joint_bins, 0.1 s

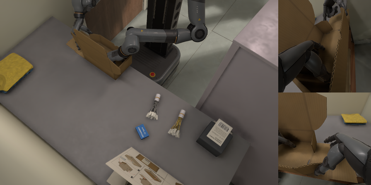R joints -14 16 -11 120 29 -57 34, 487 -166 37, 6 61 -79, 99 -16 -5, 71, tips 17 -13 122, 29 105 124, 6 44 75, -13 40 67. L joints 15 33 -42 110 35 -59 -2, 496 53 14, 1 0 -100, -62 79 0, 73, tips 17 14 121, 29 -107 123, 6 -44 75, -13 -40 67. Torso joints 650. Base. Camera 1023 600 1146, -37 -26 -89, -59 81 1

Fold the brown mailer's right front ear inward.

125 122 121 129 105 132 147 189 128 128 128 128 128 128 128 128 128 128 128 128 128 128 128 128 128 128 128 153 128 128 128 128 130 128 128 128 128 128 128 128 128 128 128 128
